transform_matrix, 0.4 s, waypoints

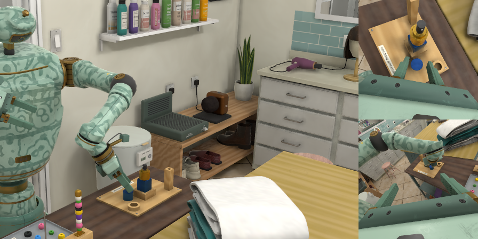R 399 -53 270, 38 82 -43, 88 -47 -12, 110. L 600 180 59, 21 53 -83, 93 -37 0, 46. Camera 1917 -621 822, -75 57 -33, 59 80 4
right matrix: 0.294 0.877 0.380 0.399 0.329 -0.466 0.821 -0.053 0.897 -0.116 -0.425 0.270; gripper: 0.110
left matrix: 0.305 0.929 0.207 0.600 0.767 -0.369 0.525 0.180 0.565 -0.001 -0.825 0.059; gripper: 0.046

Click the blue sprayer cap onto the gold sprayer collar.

right matrix: 0.293 0.877 0.380 0.399 0.329 -0.466 0.822 -0.053 0.898 -0.116 -0.425 0.270
left matrix: 0.306 0.929 0.208 0.599 0.767 -0.370 0.525 0.180 0.564 -0.002 -0.826 0.046
